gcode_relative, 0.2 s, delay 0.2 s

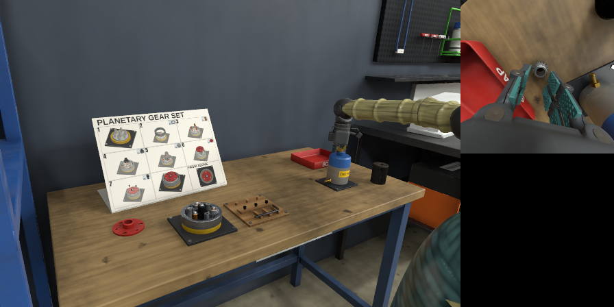R 813 -740 41, 0 0 -100, -63 78 0, 35. Base. Camera 66 376 473, 77 -56 -31, -58 -81 3

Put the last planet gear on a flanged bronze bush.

G91 G1 X0.2 Y0.2 Z-0.8
